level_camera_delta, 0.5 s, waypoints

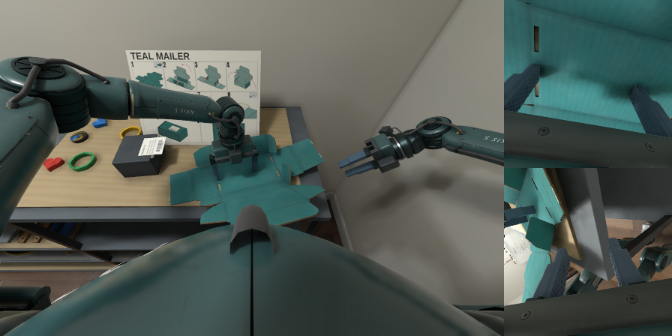R 281 442 345, -75 66 0, 66 75 0, 47. L -51 483 362, 3 99 -12, 96 1 27, 110. Base. Head 0 52. Camera 509, 0 79 62, 100 0 0

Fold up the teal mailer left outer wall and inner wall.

R500501500 L506513498501505498501 B500500500
